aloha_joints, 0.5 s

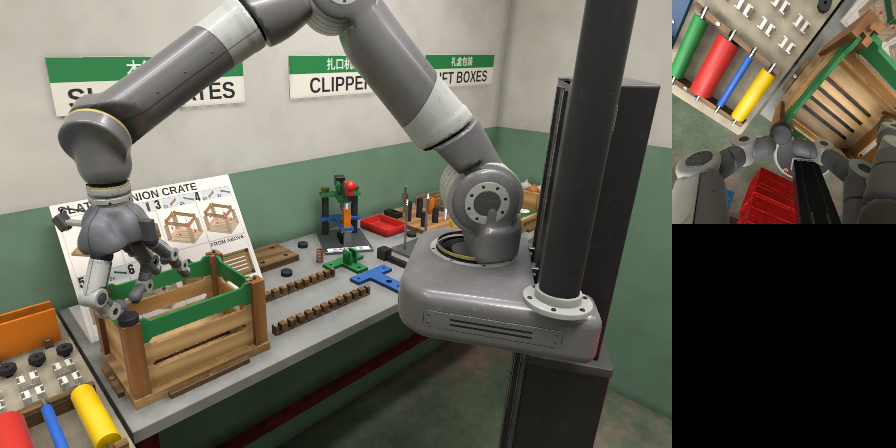R joints -13 33 20 93 -31 66 105, 577 273 187, 0 0 -100, 7 -100 0, 18, tips 0 -22 158, 30 119 162, 0 20 160, -30 121 160. Torso joints 761. Base. Camera 54 801 570, 29 -89 -34, -95 -31 0
[-0.231, 0.577, 0.343, 1.623, -0.533, 1.143, 1.836, 0.12, 0.000, -0.022, 0.158, 0.030, 0.119, 0.162, 0.000, 0.020, 0.160, -0.030, 0.121, 0.160, 0.761, 0.000, 0.000, 0.000]

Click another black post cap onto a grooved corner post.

[-0.085, 0.412, 0.297, 1.752, -0.477, 1.179, 1.717, 0.26, 0.000, -0.032, 0.158, 0.030, 0.125, 0.157, 0.000, 0.030, 0.160, -0.030, 0.124, 0.156, 0.762, 0.000, 0.000, 0.001]
